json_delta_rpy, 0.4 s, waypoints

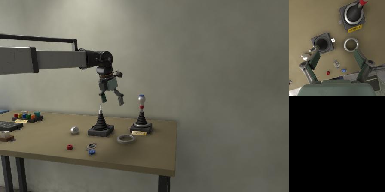R 868 -245 173, 30 -4 -95, -15 -99 -1, 96. Camera 108 -690 368, 92 34 -18, 35 -94 1

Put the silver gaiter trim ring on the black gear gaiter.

{"arm": {"position": {"x": -15.3, "y": -82.1, "z": -96.1}, "rotation": {"roll": -3.2, "pitch": -17.3, "yaw": 0.2}}}
